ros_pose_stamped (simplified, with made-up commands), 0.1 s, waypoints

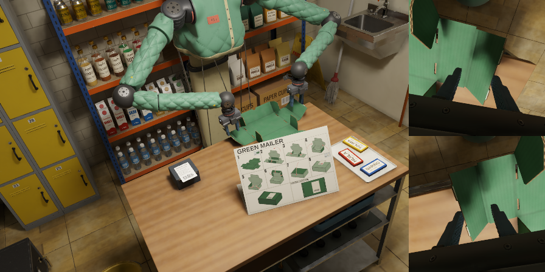R 535 -189 870, 0 7 -100, -2 100 7, 50. L 524 235 869, 0 -7 -100, -3 100 -7, 55. Base. Camera 1905 -828 2058, -74 26 -62, 43 89 -15
right_pose: {position: {x: 0.5345, y: -0.1888, z: 0.8701}, orientation: {x: 0.010, y: -0.999, z: -0.036, w: 0.002}}
right_gripper: {position: 0.0501}
left_pose: {position: {x: 0.5245, y: 0.2348, z: 0.8693}, orientation: {x: 0.013, y: -0.999, z: 0.036, w: 0.002}}
left_gripper: {position: 0.0546}
base: {forward: 0.0000, left: 0.0000, turn_left: 0.000}

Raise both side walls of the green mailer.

right_pose: {position: {x: 0.5348, y: -0.2080, z: 0.8427}, orientation: {x: 0.012, y: -0.999, z: -0.044, w: -0.001}}
right_gripper: {position: 0.0702}
left_pose: {position: {x: 0.5234, y: 0.2528, z: 0.8418}, orientation: {x: 0.009, y: -0.999, z: 0.043, w: -0.001}}
left_gripper: {position: 0.0696}
base: {forward: 0.0001, left: 0.0003, turn_left: 0.000}
